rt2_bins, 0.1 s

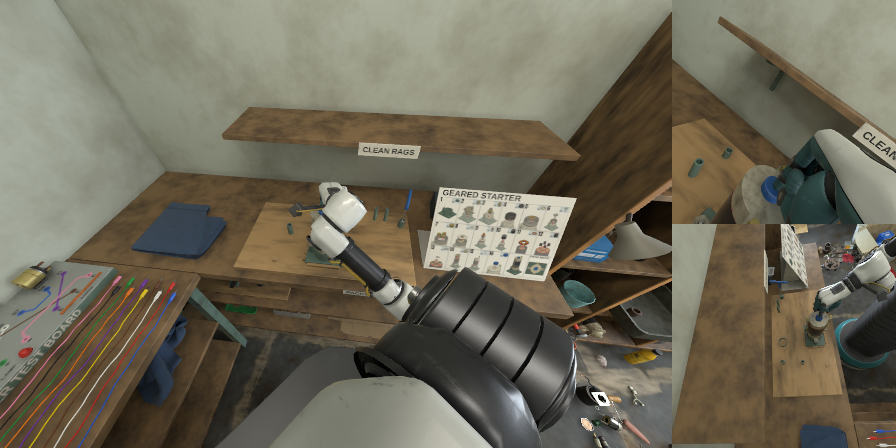R 438 -372 260, 34 -12 -93, 76 -55 35, 0, tips 21 44 80, 17 48 125, 6 44 74, -10 40 66, -23 38 60. Base. Head -43 47. Camera 47 -55 729, 50 -46 -73, -68 -73 0

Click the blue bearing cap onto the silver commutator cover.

0 128 128 131 128 128 128 255 128 128 128 128 127 128 128 128 128 128 128 128 128 128 128 128 128 128 128 128
